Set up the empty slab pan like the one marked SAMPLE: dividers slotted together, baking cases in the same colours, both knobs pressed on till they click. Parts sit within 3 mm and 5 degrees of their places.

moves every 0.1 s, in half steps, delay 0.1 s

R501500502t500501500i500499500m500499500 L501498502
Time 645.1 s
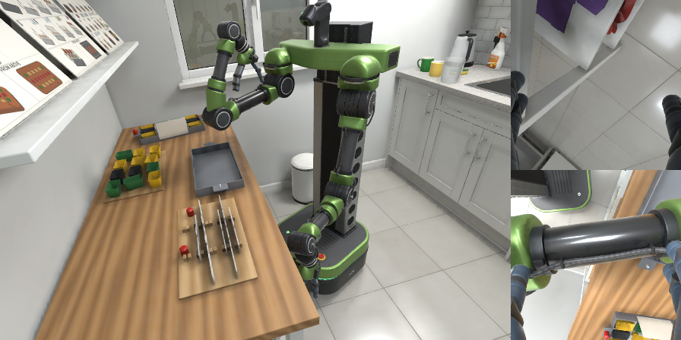C533 R486589570500600500421500438126t500425646i512574647m488574647e449614540 L520741402475588459573545552126t500575645i512426647m488426647e570690486

R501494496501500496500t500509500i500491500m500491500 L503502503
R500484490502498490500t500512500i500488500m500488500 L508510502500498500500
R496468472506496477500t500511499i500489499m500489499 L517522504500496500500
R494452455507492463500t500510499i500490499m500490499 L527536507501494502500
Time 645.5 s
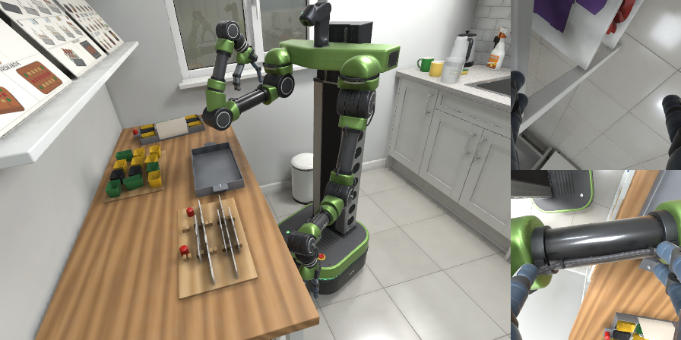C533 R485588569503600501422503438110t500435646i512563647m488563647e449614540 L520742402475588459572545552126t500575645i512426647m488426647e570690486

R487432433511492445500t500511500i500489500m500489500 L538550511501492502500
R480416411515494432500t500512500i500488500m500488500 L550564514503490503500
R471408390519496420500t500512500i500488500m500488500 L557576520503488503500
R463410374521500414500t500512500i500488500m500488500 L564582524503486503500
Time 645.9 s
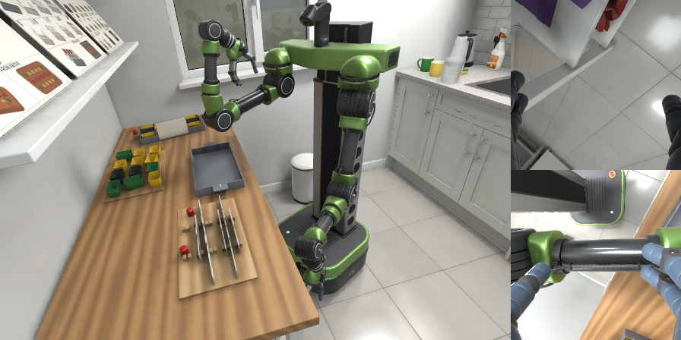C533 R484576557533594509430531436083t500449645i512549647m488549647e450615539 L527750403476588459569545556126t500575645i512426647m488426647e573691489

R457418362521504413500t500512500i500488500m500488500 L567584529501484504500
R453428355521510414500t500512500i500488500m500488500 L569582531501482504500
R452440350520514416500t500512500i500488500m500488500 L570582533501482504500
R453450347519518420500t500512500i500488500m500488500 L570580535503482505500
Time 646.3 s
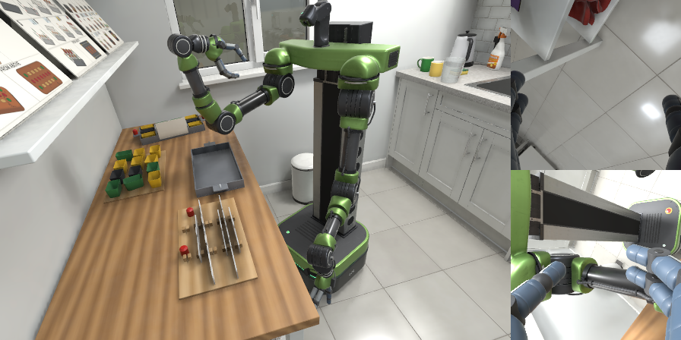C533 R478562535574565518454568444054t500464646i512535647m488535647e452617537 L538764408478588458563546563126t500575645i512426647m488426647e579693494

R468450350519518420500t500512500i500488500m500488500 L571580538503482505500
R494438356515520419500t500512500i500488500m500488500 L570578542501480504500
R516422366515520419500t500511500i500488500m500488500 L572576544501480504500
R526404375517522420500t500509497i500493498m500493498 L571574546501478504500
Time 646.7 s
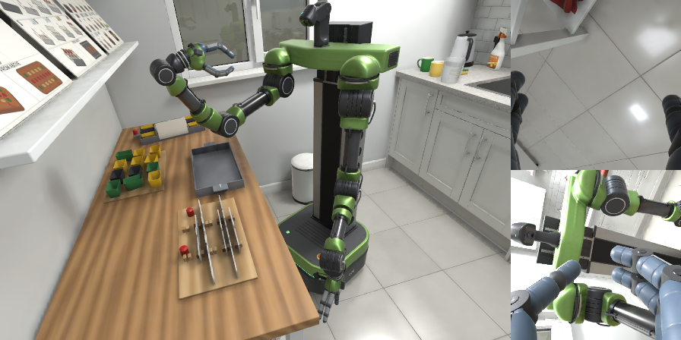C533 R473552510596523515485588455025t500479646i512521647m488521647e455620534 L549778414480588457554546570126t500575645i512426647m488426647e583695500

R523394380523522421500t500503500i500497500m500497500 L572574550501478504500
R511392379531524421500t500508497i500494498m500494498 L570572552501476504500
R495398375537524423500t500517493i500486495m500486495 L568570558501476504500
R480408372543524424500t500503499i500497499m500497499 L565568561499476504500
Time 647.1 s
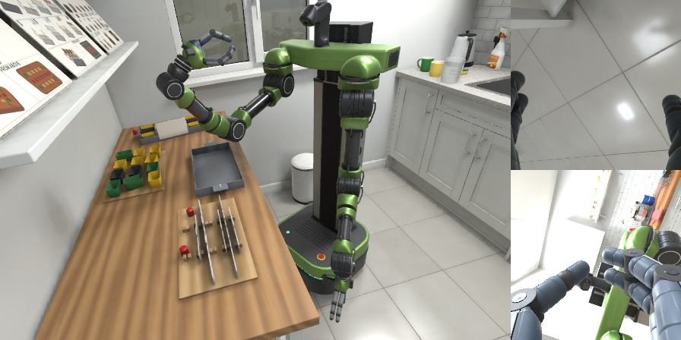C533 R476532486596474501525592470002t500491642i512510644m488510644e464625528 L563792423483588455542547577126t500575645i512426647m488426647e587696508

R469422365547524427500t500508497i500493498m500493498 L564566565499476504500
R460436361552524428500t500490505i500507503m500507503 L564564569499474504500
R453456355556522429500t500491504 L563562571499474504500
R447474353561522428500i500507503m500507503 L560560574499472504500
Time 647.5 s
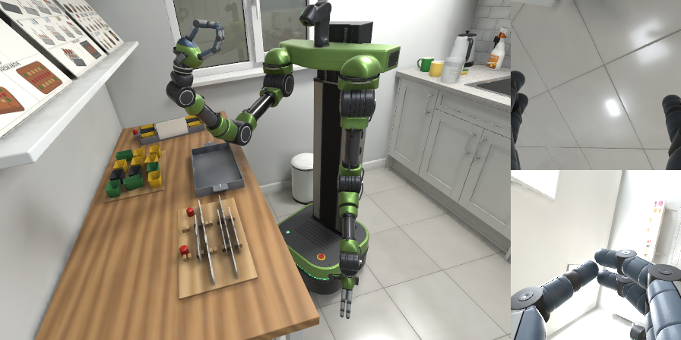C533 R470520462578441477558581489006t500488644i512511645m488511645e471628524 L573803433488587453529548582126t500575645i512426647m488426647e589696514

R445498353565520429500 L557558578499472504500
R445520355566520430500 L554556581499470504500
R448544360570518431500 L553554585500470502500
R454566367572516431500 L551552588500470502500
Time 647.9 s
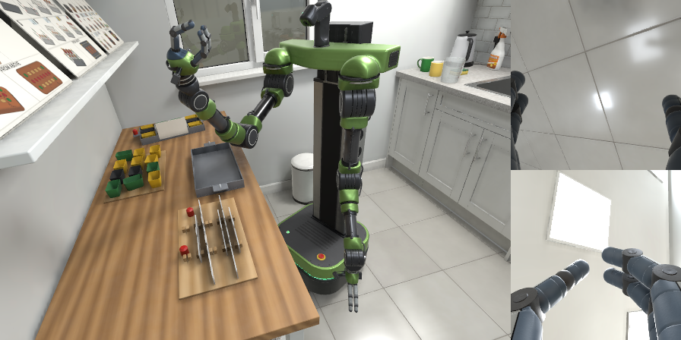C533 R461521440552430450582557505012t500485645i512514647m488514647e476630522 L582812444493587451516549586126t500575645i512426647m488426647e590696519

R463588380574514434500 L545546585500470502500
R472606394576514434500 L538540581498472501500
R484616412573512437500 L529532567498476501500
R496616433567510444500 L521522550498482500500
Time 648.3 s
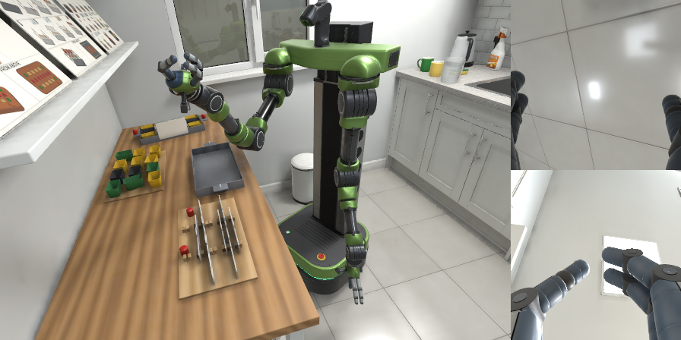C533 R454536418522444420597519514012t500485645i512514647m488514647e483633520 L589819458500587450501550587126t500575645i512426647m488426647e589695524

R505600454554508455500 L511512530
R509574473539506468500 L507504514500494500500
R507544487523504481500
hold
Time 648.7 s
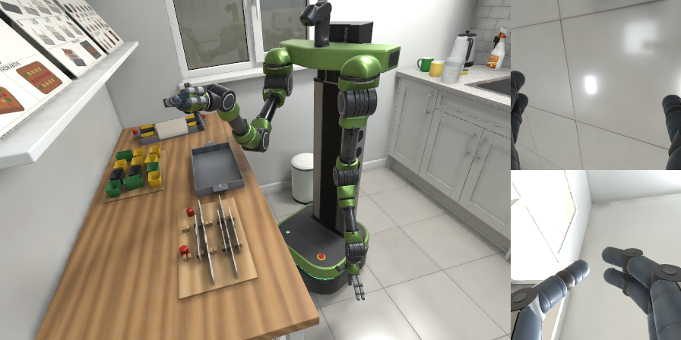C533 R454552410507466406599491511012t500485645i512514647m488514647e488634518 L591822463503586450495550586126t500575645i512426647m488426647e588695526

R501504502505500495500
hold
hold
hold
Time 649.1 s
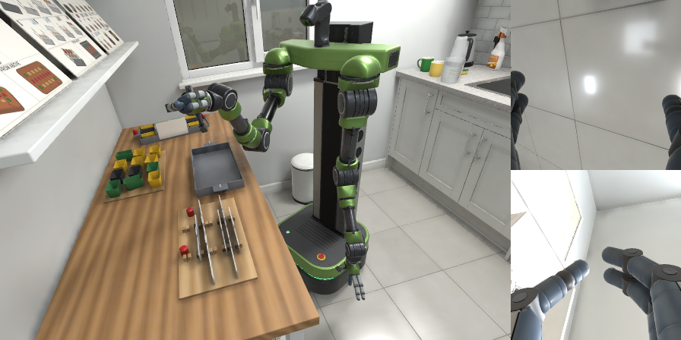C533 R454554409506469405599487510012t500485645i512514647m488514647e489634517 L591822463503587450495550586126t500575645i512426647m488426647e588695526

hold
L500500502
R501496506
hold
R501496506
L500498500
hold
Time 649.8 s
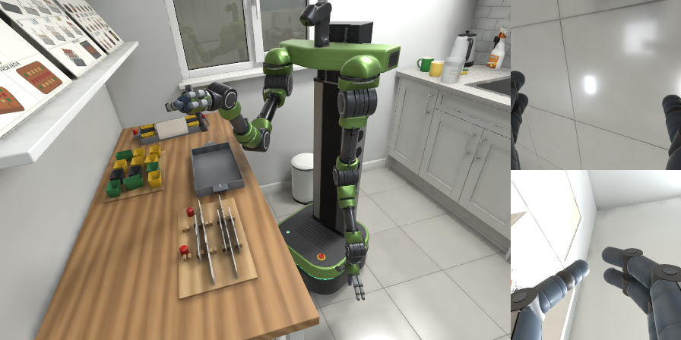C533 R454554409506469405599487510012t500485645i512514647m488514647e489634517 L591822463503587450495550586126t500575645i512426647m488426647e588695526

hold
R501496504 L500496500
R501490504e500494500 L500492500e500494500
R501482504e500486500 L500484502e500486500
R501472504e500476500 L500474502e500474498
R501464504e500466502 L500464502e500464498
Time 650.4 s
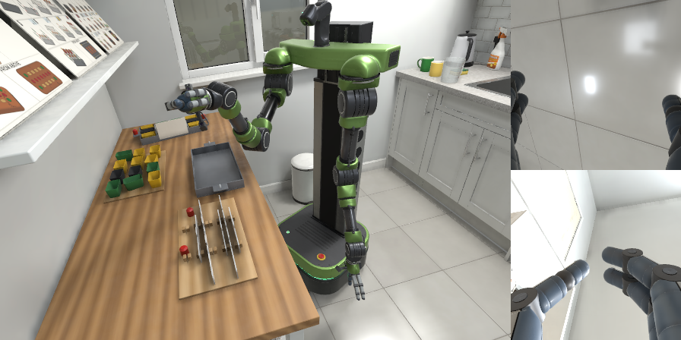C533 R454552409506469405599487510012t500485645i512514647m488514647e489632517 L591820463503587450495550586126t500575645i512426647m488426647e588693527

R501454504e500456502 L500456500e501456496
R501446504e498448500 L500446500e500450500
R501438504e498440500 L502438500e500446508
R499434504e499438498 L501434502e500444510
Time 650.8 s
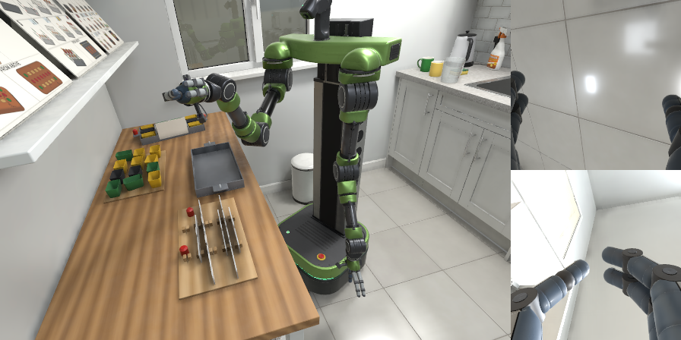C533 R454546409506469405599487510012t500485645i512514647m488514647e489626517 L591814463503587450495550586126t500575645i512426647m488426647e588687527

R499436504e498440500 L501436502e500444508
R499440504e498442500 L500442502e500444502
R501442504e498444500 L500442500e500446502
R501444502e500446500 L500446500e500446498
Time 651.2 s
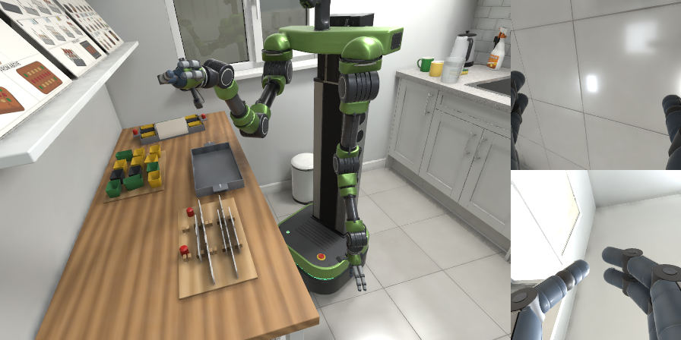C533 R454536410506469405599487510012t500485645i512514647m488514647e488616517 L591804463503587450495550586126t500575645i512426647m488426647e588678528

R501444504e500446500 L500444500e500446500
R501446504e500448500 L500446500e501446496
R501444504e500446500 L500444502e500446498
R501444504e500446502 L500446502e501446496
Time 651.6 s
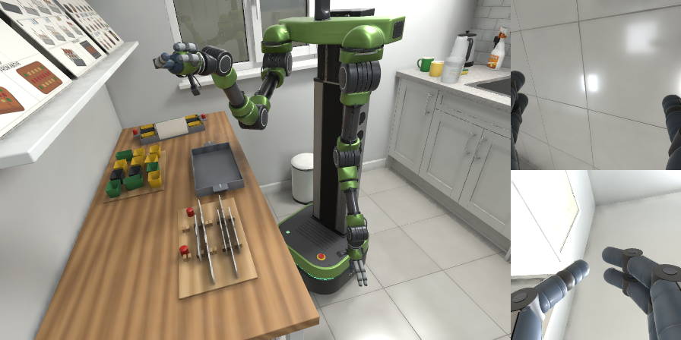C533 R454526409506469405599487510012t500485645i512514647m488514647e489605517 L591794463503587450495550586126t500575645i512426647m488426647e588667528

R501442504e500444500 L500444502e500444500
R501444504e500446500 L500444500e500446498
R501444504e500446502 L500444500e500446498
R501442504e498444500 L502444500e500446500
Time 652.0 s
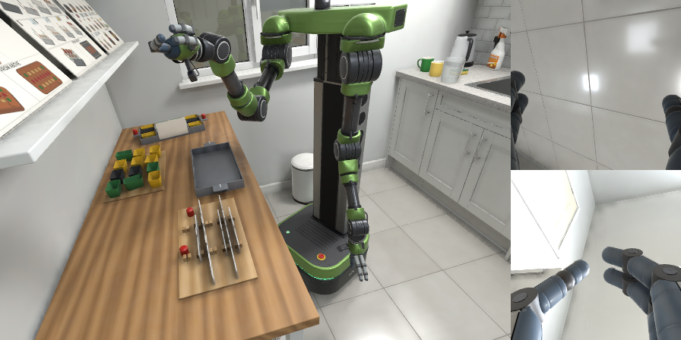C533 R454517409506469405599487510012t500485645i512514647m488514647e489596517 L591785463503587450495550586126t500575645i512426647m488426647e588658528

R499444504e498446500 L501444502e500446500
R499444504e498446500 L501446502e500446498
R499444504e498446500 L500444502e500446500
R501444504e500446500 L500446500e500446498
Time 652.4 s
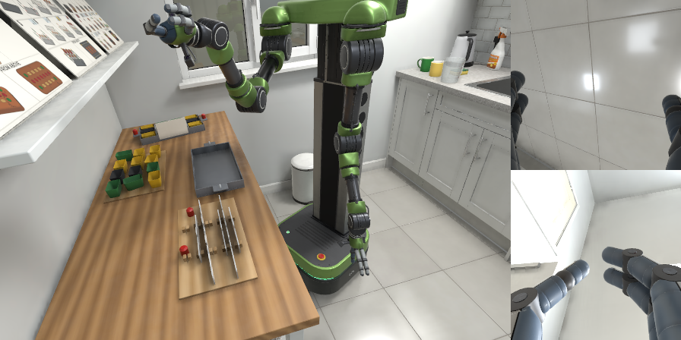C533 R454509409506469405599487510012t500485645i512514647m488514647e489589517 L591777463503587450495550586126t500575645i512426647m488426647e588651528

R501446504e500448500 L500446500e500448498
R501444504e500448500 L500446502e500448500
R501446504e500448502 L500446502e500448498
R501446504e500448502 L500446502e500446498
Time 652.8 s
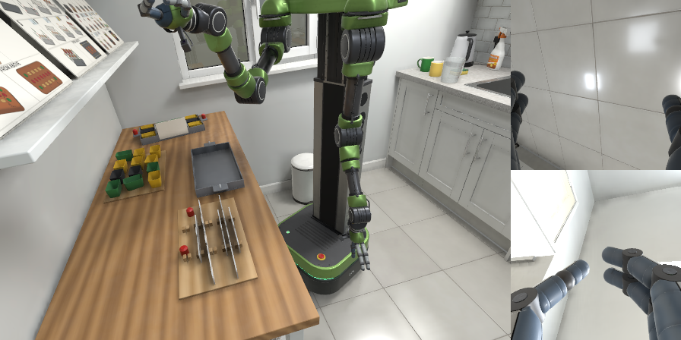C533 R454500409506469405599487510012t500485645i512514647m488514647e489581517 L591768463503587450495550586126t500575645i512426647m488426647e588643528

R501446504e500448502 L501446502e501446496
R501444504e500446500 L502444500e500446498
R501444504e500446500 L502444500e500446498
R501442504e498444500 L500442500e500446500
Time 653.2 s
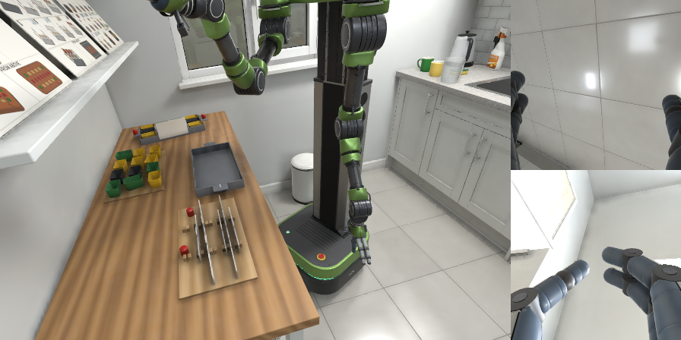C533 R454491409506469405599487510012t500485645i512514647m488514647e489572517 L591759463503587450495550586126t500575645i512426647m488426647e588634528

R501444504e498446501 L500446502e500446498
R501444504e498446501 L500446502e500446498
R501446506e498446501 L500446502e500446498
R501446506e500448502 L500446502e501446496
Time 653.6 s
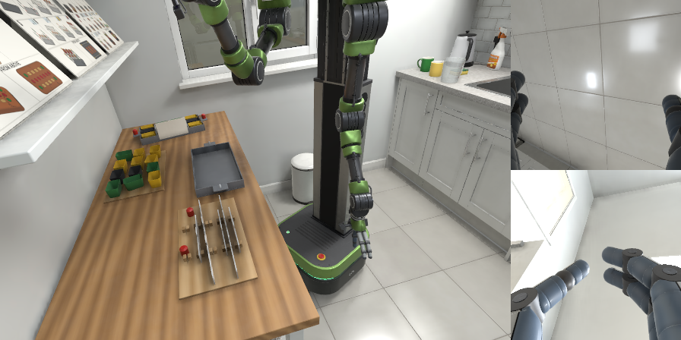C533 R454482409506469405599487510012t500485645i512514647m488514647e489563517 L591751463503587450495550586126t500575645i512426647m488426647e588625528

R499452506e500452502 L500452502e500446490
R499460504e499458504 L501460502e502452484
R499470504e500470502 L502470500e501464488
R501480504 L501482502e499478494
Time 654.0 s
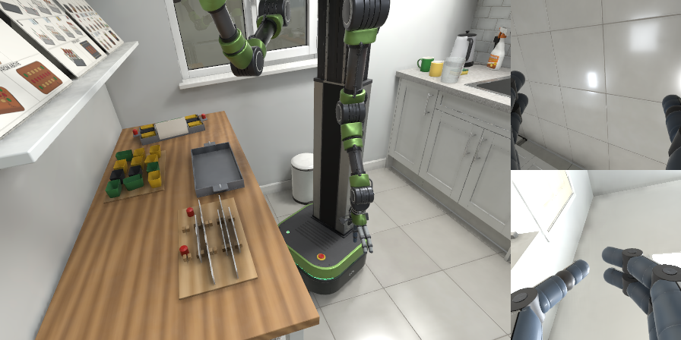C533 R454475409506469405599487510012t500485645i512514647m488514647e489555517 L591743463503587450495550586126t500575645i512426647m488426647e588616527

hold
hold
hold
hold
B505505500
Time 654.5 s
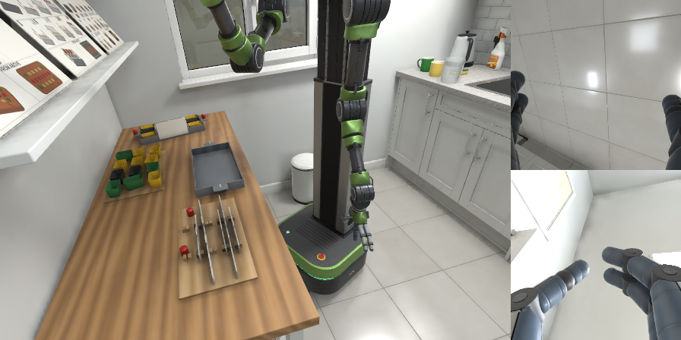C533 R454472409506469405599487510012t500485645i512514647m488514647e489552517 L591741463503587450495550586126t500575645i512426647m488426647e588613526

B515513500
B528524500
B537532500
B544538500
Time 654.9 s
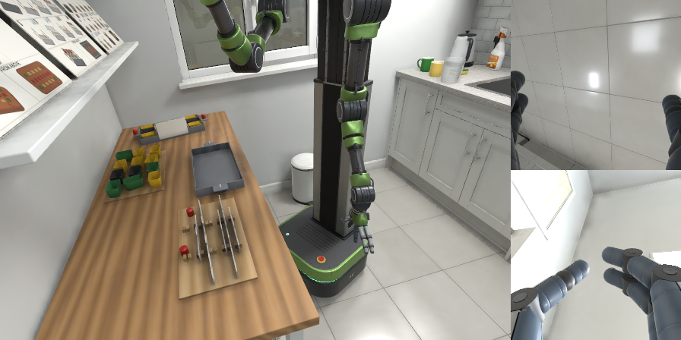C533 R453471406506468405599487510012t500485645i512514647m488514647e487552510 L590740457503586449495551586126t500575645i512426647m488426647e587613519

B546541500
B545540500
B539535500
B531526500
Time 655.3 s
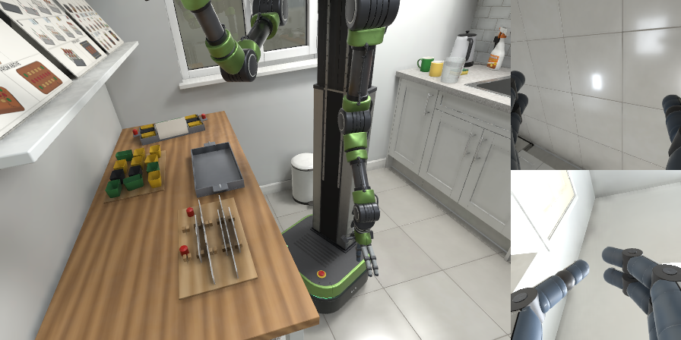C533 R447473376506470405599487510012t500485645i512514647m488514647e483552486 L585741431503587450495550587126t500575645i512426647m488426647e583613495

B520517500
hold
hold
hold
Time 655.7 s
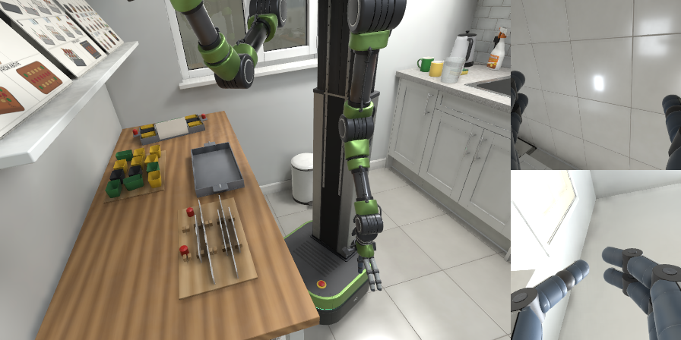C533 R446473365506469405599487510012t500485645i512514647m488514647e481553474 L583741420503587450495550587126t500575645i512426647m488426647e580613484

hold
hold
hold
hold
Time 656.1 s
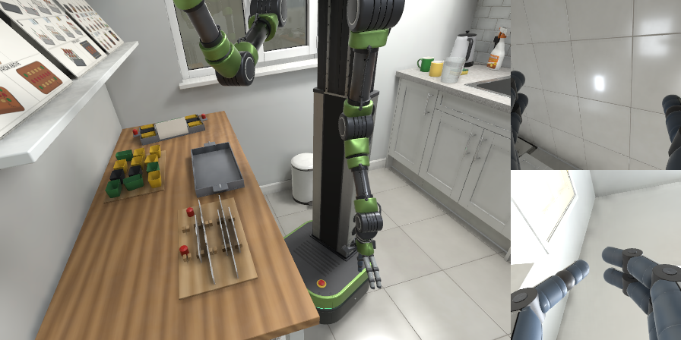C533 R446472368506469405599487510012t500485645i512514647m488514647e481552475 L583740421503586450495550586126t500575645i512426647m488426647e580613484

hold
hold
hold
hold
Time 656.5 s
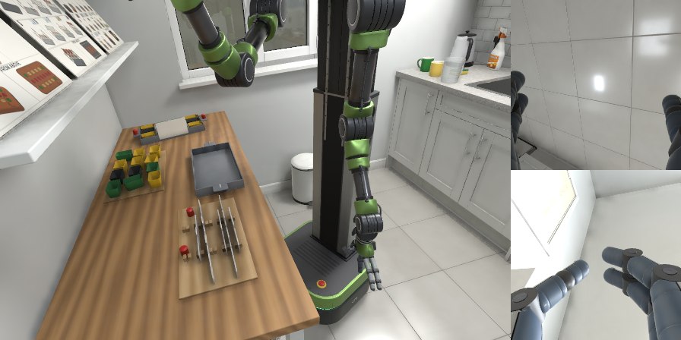C533 R446472366506469405599487510012t500485645i512514647m488514647e481552474 L583741420503587450495550586126t500575645i512426647m488426647e580613484

L500498500
hold
R500502502 L500500502
R500510502506502501500
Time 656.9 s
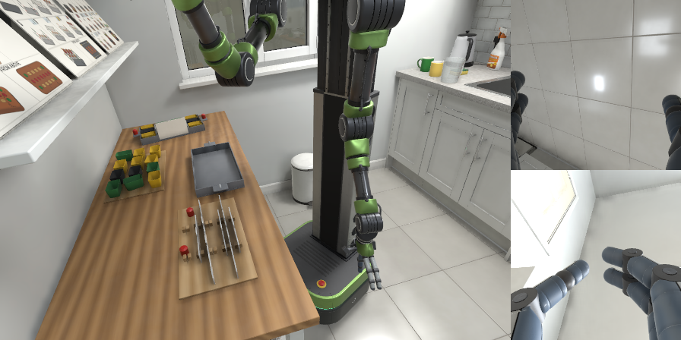C533 R446472367506469405599487510012t500485645i512514647m488514647e481552475 L583740420503587450495550586126t500575645i512426647m488426647e580613484

R500526502511504505500
R497550497523508508500 L501498502
R496576493532510512500
R492606490546512515500
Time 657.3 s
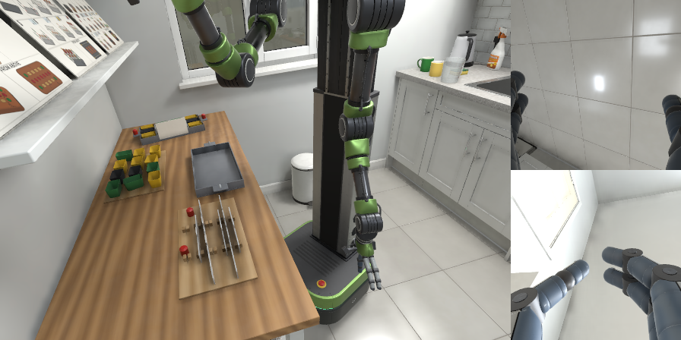C533 R446476366504475403599488508012t500485645i512514647m488514647e481553475 L583741420503587450495550586126t500575645i512426647m488426647e580613484

R489632493555514518500
R490650500561514519500
R490660508565512520500
R492664517565510520500
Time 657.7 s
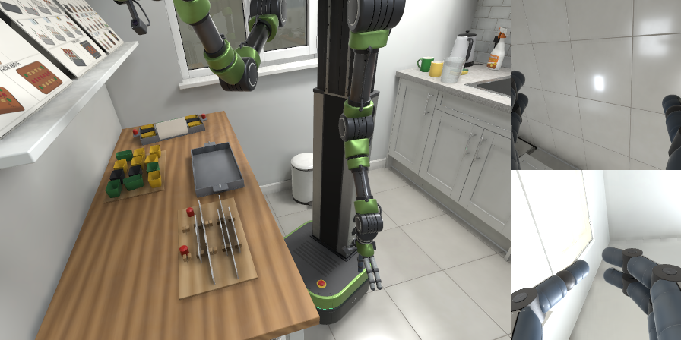C533 R444497364498503400600497498012t500485645i512514647m488514647e483557476 L583741420503587450495550586126t500575645i512426647m488426647e580613484

R492662525565508522500
R492664531563504521500
R491662537561502521500
R491664539559498519500
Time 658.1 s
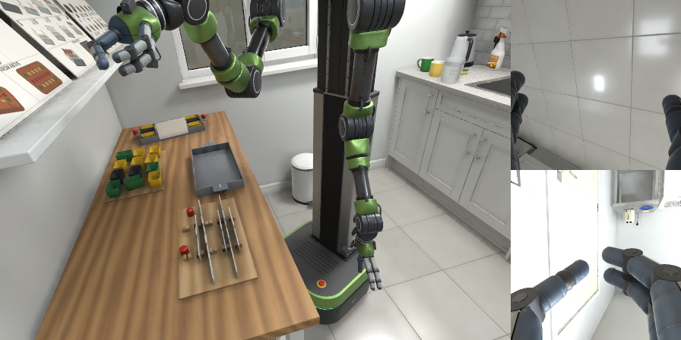C533 R442525367491538408599511495012t500485645i512514647m488514647e486564478 L583741420503587450495550586126t500575645i512426647m488426647e580613484

R491664537556496516500
R491664531553494511500
R493664527550494508500
R495666528549494504500
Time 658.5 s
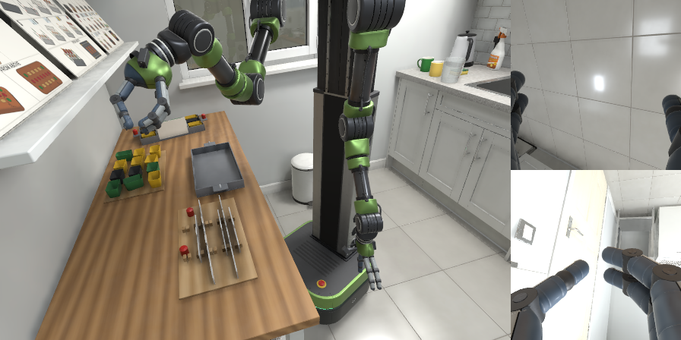C533 R441553372487564424598521501012t500485645i512514647m488514647e487571482 L583741420503587450495550586126t500575645i512426647m488426647e580613484

R499666531545494501500
R500666535546494499500
R502664542544494498500
R505664547544494496500
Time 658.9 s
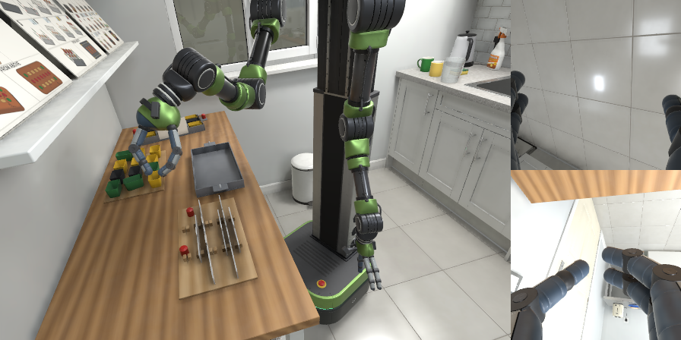C533 R440582377489582444597521511012t500485645i512514647m488514647e488576485 L583741420503587450495550586126t500575645i512426647m488426647e580613484

R508660553542494496500
R511660558543494494500
R513656565543494494500
R516654572541494493500
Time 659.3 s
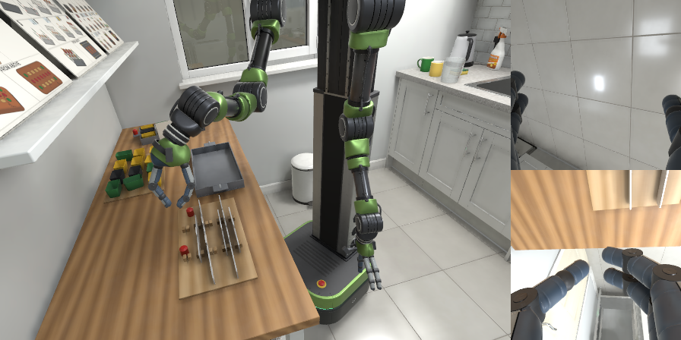C533 R441609385492594466597515519012t500485645i512514647m488514647e489579488 L583741420503587450495550586126t500575645i512426647m488426647e580613484

R518648577541494493500
R520634577537494492500
R520616571532494493500
R515584555524496494500
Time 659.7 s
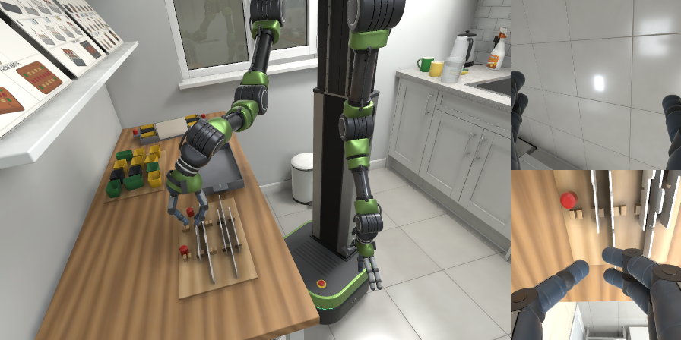C533 R444637399498600491597505525012t500485645i512514647m488514647e490584491 L583741420503587450495550586126t500575645i512426647m488426647e580613484

R509556539515498496500
R505528524
R503512513
hold
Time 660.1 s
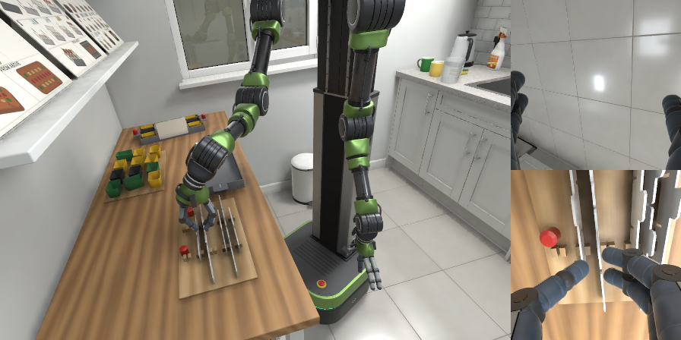C533 R446646405500600499596500526012t500485645i512514647m488514647e491584492 L583741420503587450495550586126t500575645i512426647m488426647e580613484

hold
hold
R502512500
R502528500500498500500
R504546501
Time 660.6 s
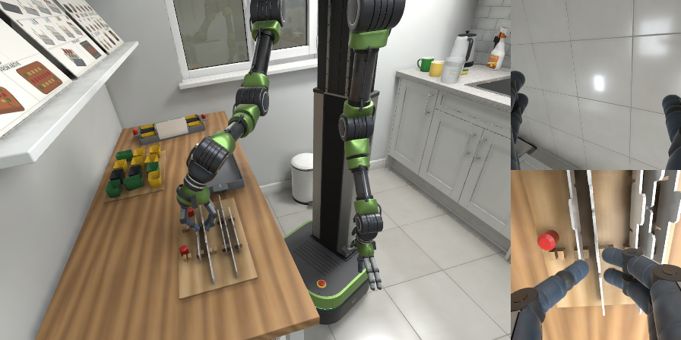C533 R446647405500600500596500526012t500485645i512514647m488514647e491585492 L583741420503587450495550586126t500575645i512426647m488426647e580613483

R504554501
R504552501
R502544500
R501528502
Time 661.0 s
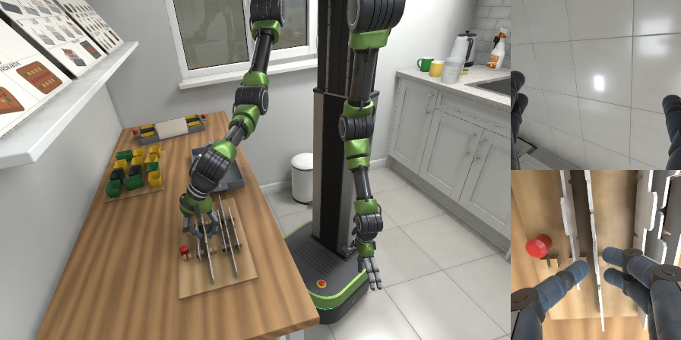C533 R447656405500600500596500527012t500485645i512514647m488514647e490583490 L583741420503587450495550586126t500575645i512426647m488426647e580613483

hold
hold
hold
hold
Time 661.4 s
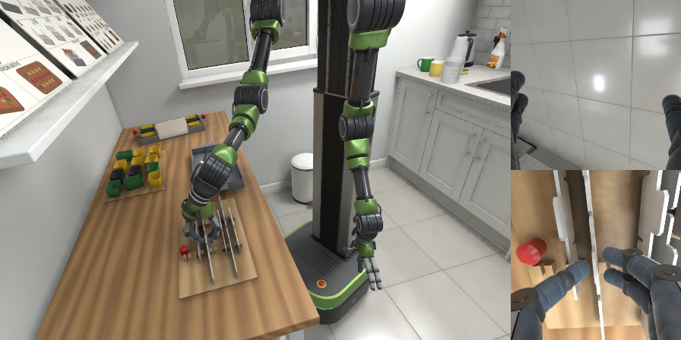C533 R447659405500600500596500527012t500485645i512514647m488514647e490581489 L583741420503587450495550586126t500575645i512426647m488426647e580613483

Rt500504500i500495500m500495500
hold
Rt500504500i500495500m500495500
Rt500504500i500494500m500494500
Rt500504500i500495500m500495500
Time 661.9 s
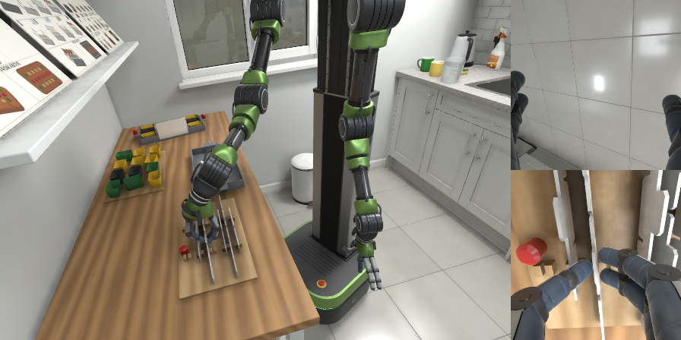C533 R447659405500600500596500527003t500489645i512509647m488509647e490582489 L583741420503587450495550586126t500575645i512426647m488426647e580613483

Rt500504501i500495500m500495500
Rt500508496i500493497m500493497
Rt500517490i500487492m500487492
R501490502t500524485i500481489m500481489
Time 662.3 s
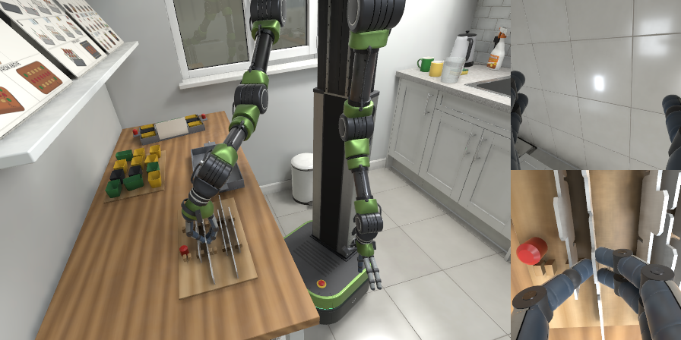C533 R447659405500600500596500527000t500491646i512507648m488507648e490582489 L583741420503587450495550586126t500575645i512426647m488426647e580613483

R500472502t500522486m500482490
R500446502t500522487i500481490
R501422504t500521488m500481490
R500406518502500500500
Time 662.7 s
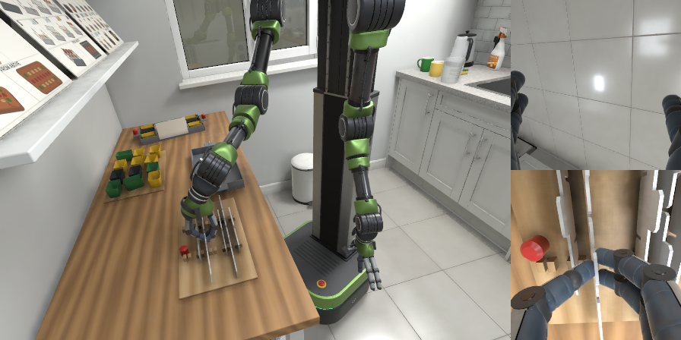C533 R447656405500600500596500527000t500493644i512507646m488506646e490583490 L583741420503587450495550586126t500575645i512426647m488426647e580613484

R495404544
R490420582504500499500
R486442618507502498500
R482464644509502498500
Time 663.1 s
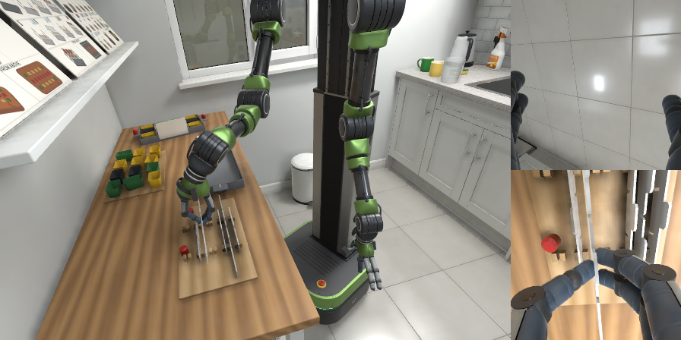C533 R446641410500600500596500527000t500493644i512507646m488506646e492589497 L583741420503587450495550586126t500575645i512426647m488426647e580613484

R480478658509502496500
R479488662509502498500
R479492662509502496500
R481496662509502498500
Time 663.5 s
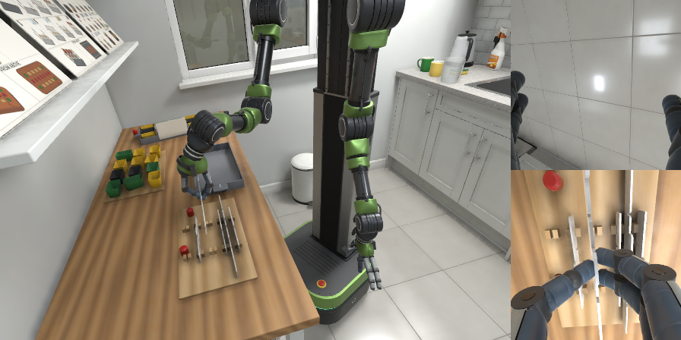C533 R442636437501600504597498526000t500493644i512507646m488506646e494603518 L583740420503587450495550586126t500575645i512426647m488426647e580613483

R479496662511502498500
R481496662511502498500
R479496662511502498500
R480496660509502498500
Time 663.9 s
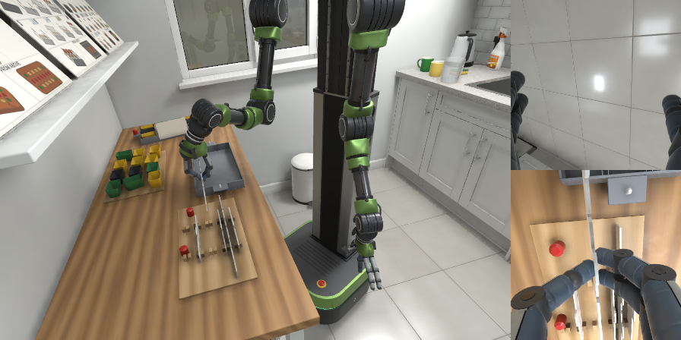C533 R439636460502600508597496525000t500493644i512507646m488506646e497609530 L583740420503587450495550586126t500575645i512426647m488426647e580613483

R480498660509502498500
R482500658509502496500
R481504654511502498500
R484510644511502498500
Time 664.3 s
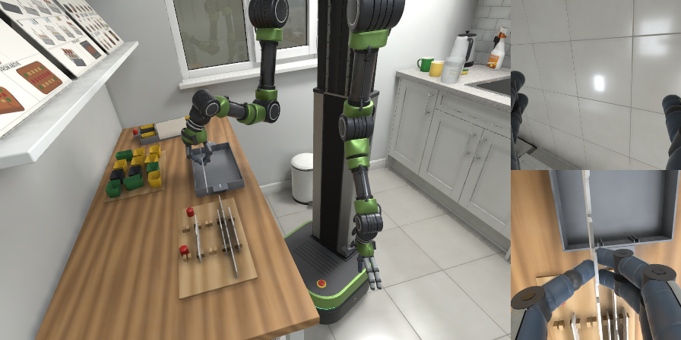C533 R436635486504599512597493524000t500493644i512507646m488506646e502613545 L583740420503587450495550586126t500575645i512426647m488426647e580613483

R484518634
R488526608506500499500
R492534576504500499500
R497530545
